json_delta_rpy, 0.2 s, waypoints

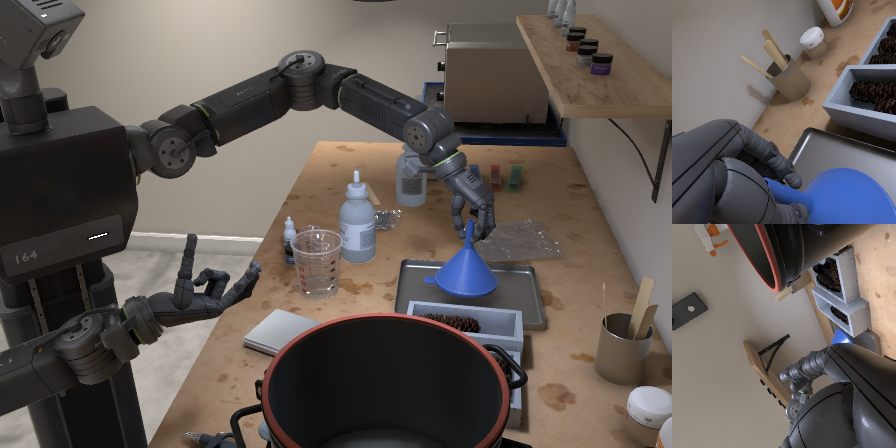R 481 124 1163, -5 62 78, 36 74 -57, 79, tips 12 -7 104, 20 86 106, 6 85 105, -9 34 55, -18 32 50. L 466 606 1030, 0 -1 -100, -95 -32 0, 11, tips 13 -26 105, 20 -49 105, 5 -50 105, -8 -36 47, -18 -35 43. Camera 1178 -180 1575, -74 51 -44, 58 81 -3

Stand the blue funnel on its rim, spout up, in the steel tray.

{"right": {"grip": 0.99, "thumb": {"thumb_x": 0.0, "thumb_y": -0.3, "thumb_z": 0.3}, "index": {"index_x": -0.1, "index_y": 0.0, "index_z": 0.2}, "middle": {"middle_x": -0.1, "middle_y": 0.0, "middle_z": 0.0}, "ring": {"ring_x": 0.0, "ring_y": 0.0, "ring_z": 0.2}, "little": {"little_x": 0.5, "little_y": 0.1, "little_z": -0.4}}, "left": {"position": {"x": -0.3, "y": 0.0, "z": -3.2}, "rotation": {"roll": 0.2, "pitch": 0.0, "yaw": 0.1}, "grip": 0.00, "thumb": {"thumb_x": 0.0, "thumb_y": -6.5, "thumb_z": -1.3}, "index": {"index_x": -0.6, "index_y": 2.2, "index_z": -0.9}, "middle": {"middle_x": -0.6, "middle_y": 5.2, "middle_z": -2.0}, "ring": {"ring_x": 0.0, "ring_y": 0.0, "ring_z": 0.3}, "little": {"little_x": 1.0, "little_y": 1.0, "little_z": 0.5}}}
